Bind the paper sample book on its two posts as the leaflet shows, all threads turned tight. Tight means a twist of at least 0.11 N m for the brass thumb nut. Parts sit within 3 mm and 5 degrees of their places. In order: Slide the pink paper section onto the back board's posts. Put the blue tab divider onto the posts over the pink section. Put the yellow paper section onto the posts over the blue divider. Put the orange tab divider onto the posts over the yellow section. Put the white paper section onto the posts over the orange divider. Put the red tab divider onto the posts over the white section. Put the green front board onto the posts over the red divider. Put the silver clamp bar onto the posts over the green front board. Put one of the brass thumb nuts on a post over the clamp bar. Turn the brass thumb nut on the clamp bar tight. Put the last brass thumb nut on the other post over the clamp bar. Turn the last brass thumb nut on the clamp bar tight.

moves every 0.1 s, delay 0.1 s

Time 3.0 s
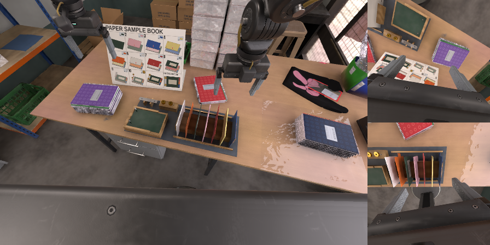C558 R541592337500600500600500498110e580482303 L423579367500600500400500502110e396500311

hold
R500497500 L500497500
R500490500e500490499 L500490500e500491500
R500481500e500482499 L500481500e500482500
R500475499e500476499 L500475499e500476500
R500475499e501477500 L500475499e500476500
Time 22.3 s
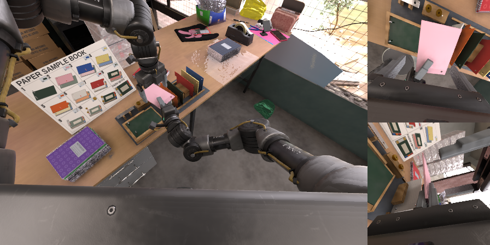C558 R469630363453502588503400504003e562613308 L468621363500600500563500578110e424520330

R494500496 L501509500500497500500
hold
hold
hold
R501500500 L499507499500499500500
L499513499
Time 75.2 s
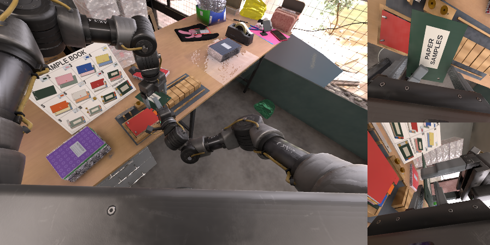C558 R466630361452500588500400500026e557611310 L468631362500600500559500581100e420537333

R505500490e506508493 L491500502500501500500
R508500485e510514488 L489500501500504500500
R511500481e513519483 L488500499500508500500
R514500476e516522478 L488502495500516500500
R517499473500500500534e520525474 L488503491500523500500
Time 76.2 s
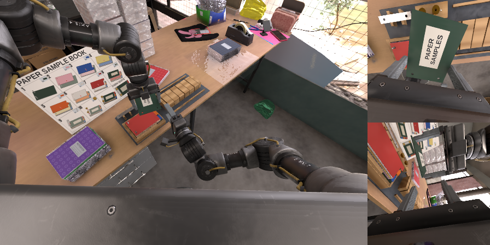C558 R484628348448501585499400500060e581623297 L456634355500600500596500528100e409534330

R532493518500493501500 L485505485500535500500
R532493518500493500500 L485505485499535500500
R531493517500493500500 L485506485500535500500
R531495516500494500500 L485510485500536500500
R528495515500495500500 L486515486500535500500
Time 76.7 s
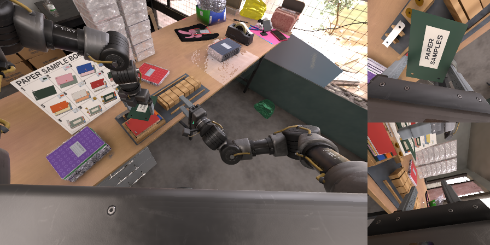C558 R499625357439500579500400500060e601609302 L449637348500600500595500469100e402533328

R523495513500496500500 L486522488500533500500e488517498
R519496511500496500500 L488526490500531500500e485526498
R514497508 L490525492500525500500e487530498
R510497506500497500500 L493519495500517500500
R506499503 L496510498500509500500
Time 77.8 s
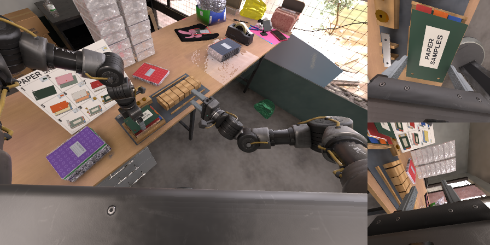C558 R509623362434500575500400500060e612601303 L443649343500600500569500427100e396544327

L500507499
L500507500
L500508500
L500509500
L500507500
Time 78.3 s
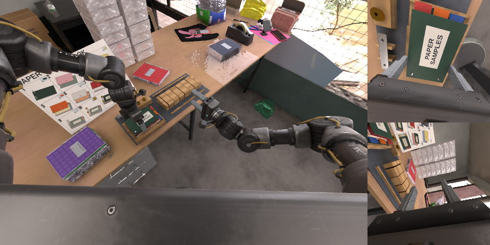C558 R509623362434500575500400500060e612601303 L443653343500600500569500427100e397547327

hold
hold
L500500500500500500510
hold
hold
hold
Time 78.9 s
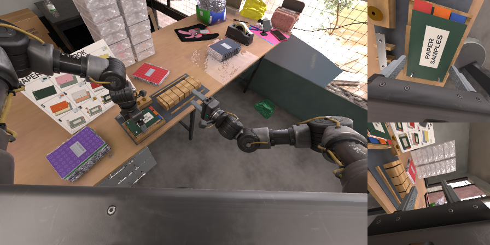C558 R509623362434500575500400500060e612601303 L443653343500600500569500427110e397547327

L500498500500499500500
L500487500500495500500
L499476501500488500460
L495474505500472500460
L490481508500455500460
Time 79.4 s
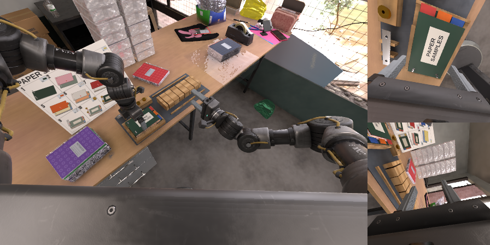C558 R509623362434500575500400500060e612601303 L443648344500600500576500435100e396544326

L486490513500442500460e487500494
L484496514500438500468e490503495
R500500500 L483500515500437500500e489505495
L484500515500437500500
L484500514500437500500
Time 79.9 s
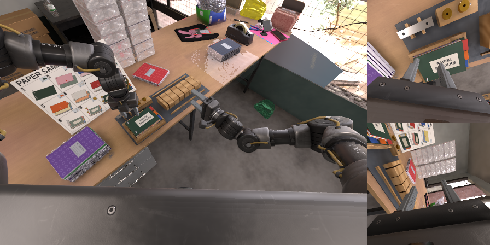C558 R509623362434500575500400500060e612601303 L436644350500600500596500527046e390544324

L484500514500438500500
L484500515500437501500
Re501500500 L484500515500437500500e495507497
L484501514500437500500
L484503514500437500500
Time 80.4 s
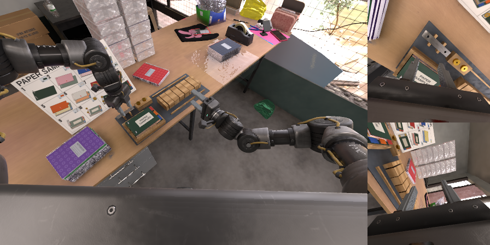C558 R509624362434500575500400500060e612601303 L427644358500600500513500599046e386549321

L485508513500440500500
L486511513500445500500
L488513510500456501500
L492511507500468501500e502507500
L497506503500483500500e501502500
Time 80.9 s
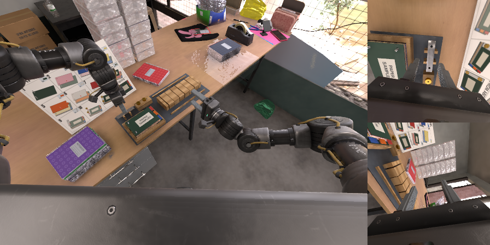C558 R509623362434500575500400500060e612601303 L421649363500600500439500579046e385556320

L499502501e500501500
L500500500500499500500
hold
hold
L500507500
L501514500
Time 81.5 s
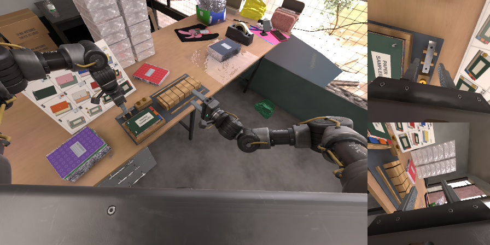C558 R509624362434500575500400500060e612601303 L421650363500600500431500572046e386557321

L500518500500501500500
L500515501
L500514500
L501512500501500500460
L501508499501500500460
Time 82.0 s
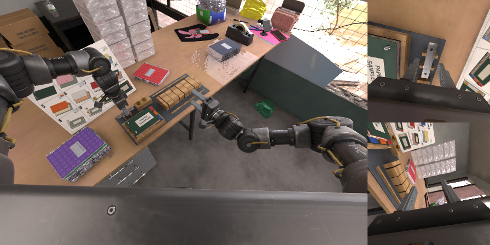C558 R509624362434500575500400500060e612601303 L421657364500600500432500573046e387561321

L500503500500500500460
L500500500500500500460
L500500500
hold
L500498500
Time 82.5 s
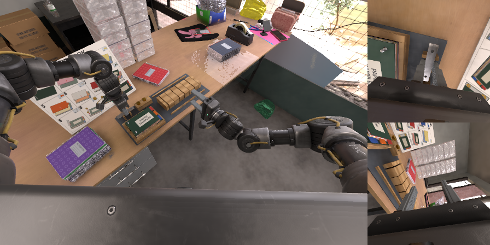C558 R509624362434500575500400500060e612601303 L421659364500600500432500573019e387562321

L500488500500501500500
L500476500500504500500
L502464497500509500500
L504461493500516500500e494468500
Re501500500 L507472487500523500500e497469500
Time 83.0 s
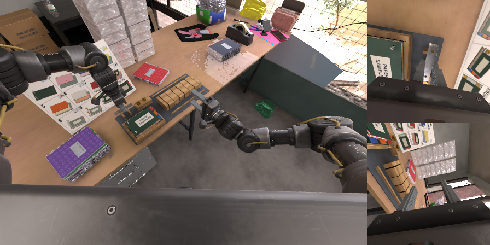C558 R509624362434500575500400500060e612601303 L421647363500600501440499580019e385554320

L510488482499529500500e498480500
Re499497503 L512499479499533500500e499492499
L512501479499534500500e498495500
L512500479500534500500
L513500479500534500500
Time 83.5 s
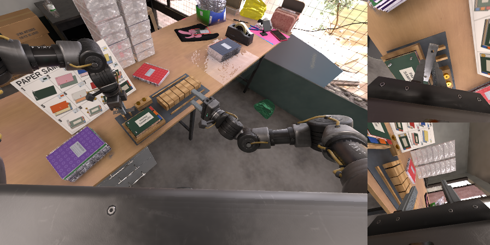C558 R509623362434500575500400500060e612600303 L426644354500600500484500599019e384549320

L513499479500534500500
L513500480500533500500
L512501479500533500500
L512503479499533500500
L511506480499531500500
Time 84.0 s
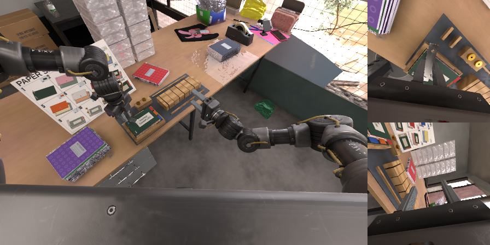C558 R509624362434500575500400500060e612600303 L432644344500600501540500592019e384547320

L511509483500529500500
L508510487500522500500
L505508491500516499500
L503505495500508499500
hold
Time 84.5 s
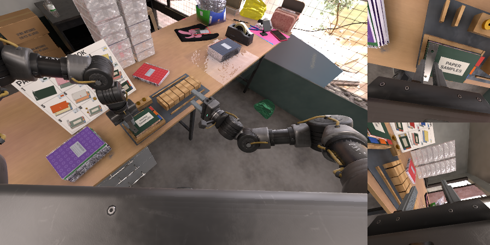C558 R509624362434500575500400500060e612600303 L436649337500600500573500569019e386550321

hold
hold
L500501500
L499504500499500500500
L499506500
L500507500
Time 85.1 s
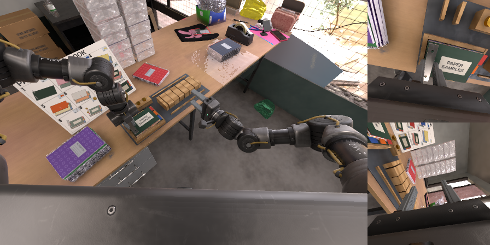C558 R509623362434500575500400500060e612600303 L436650337500600499573500569019e386551321

L500508500
L500508500
hold
hold
hold
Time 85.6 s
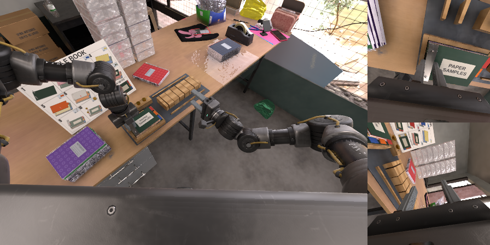C558 R509623362434500575500400500060e612600303 L436653337500600499573500569019e386553321

L500500500500500500517
L500498500
L500488501500497500500
L500478503501493500500
L500475513501481500500
L500481525500470501500
L500489535500461501500
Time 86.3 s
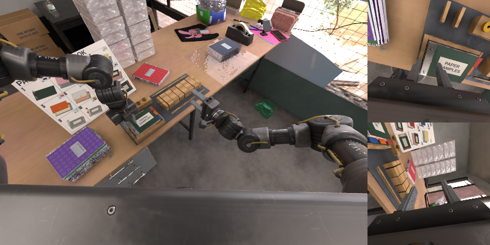C558 R509623362434500575500400500060e612600304 L436645341501600500560499580036e386549322

L501496540500458500500e514499508
L500500542500456500500
L500500542500456500500
L500500541500456500500
L500501540500457500500
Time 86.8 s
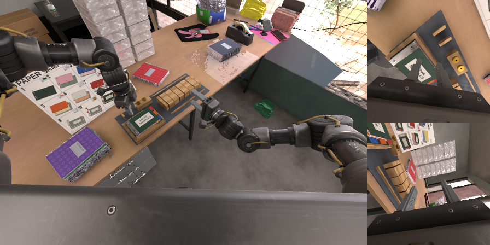C558 R509623362434500575500400500060e612600303 L436643358500600500500500600036e392549325

L500506538500459501500
L500512535501462501500
L501515527501470501500
L500514519501479500500
L500509510501489500500
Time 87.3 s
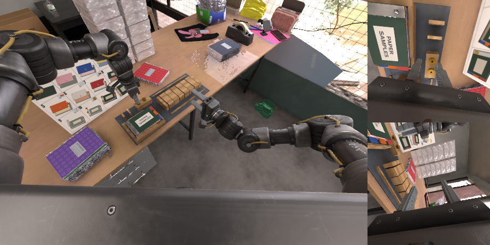C558 R509623362434500575500400500060e612600303 L436647375500600499439500579036e404556330

hold
hold
hold
L500505500
L500511501
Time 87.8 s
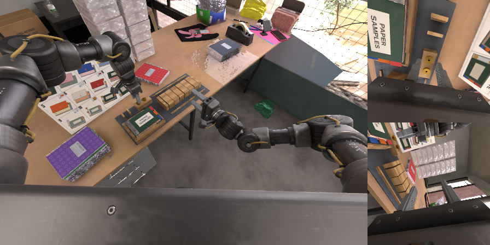C558 R509623362434500575500400500060e612600303 L436649378500600500431500572036e407558330

L500515500
L499513500
L499512500
L500511500500501500464
L501508500
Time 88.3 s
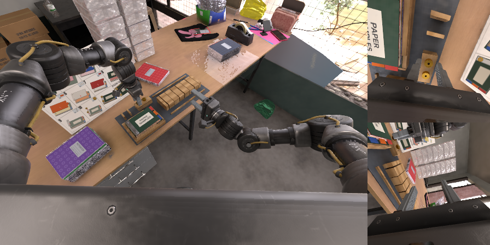C558 R509623362434500575500400500060e612600303 L436656378500600500431500573036e408562330

hold
L500500500
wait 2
L500498500
L500488500500499500500e497489500
L500475498500498500500e492480499
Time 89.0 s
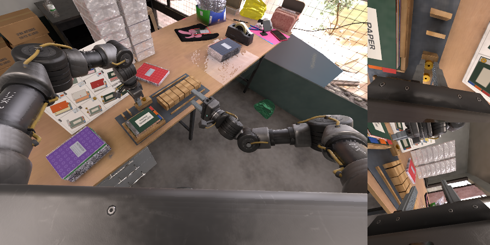C558 R509623362434500575500400500060e612600303 L436657378500600500432500573020e408562330

L501463490500494500500e484471497
L503460478500490500500e478465495
L505472458500483500500e469472491
L507488441499478500500e468481488
Re500501500 L508499431499475499500e469491486
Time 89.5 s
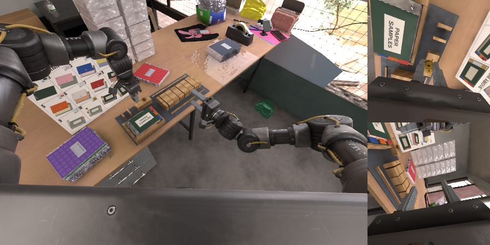C558 R509624362434500575500400500060e612600303 L438642367499600501420499560020e397549327

Re500500500 L508500431499475499500e475498488
L508505434499476499500e480507491
Re499499501 L508509441499478500500e488512494
L506513454499482500500e495514497
L504513469499488500500e499512499
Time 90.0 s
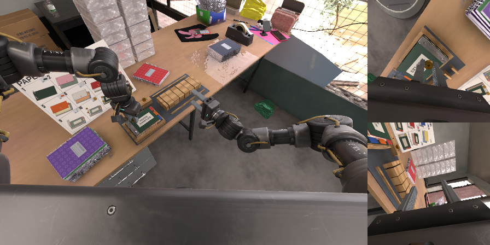C558 R509624362434500575500400500060e612600304 L442645337500600501403500525020e388552323

L502508485
L501503494
L500500499
hold
hold
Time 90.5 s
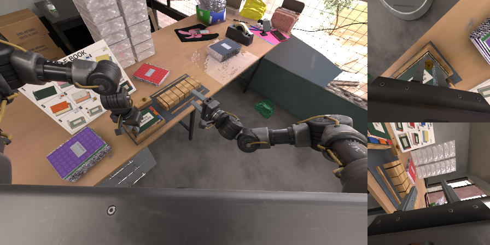C558 R509624362434500575500400500060e612600304 L442647331500600500402500518020e388553323

L500503500
L500505500500499500500
L500506500
L500506500
L500506500
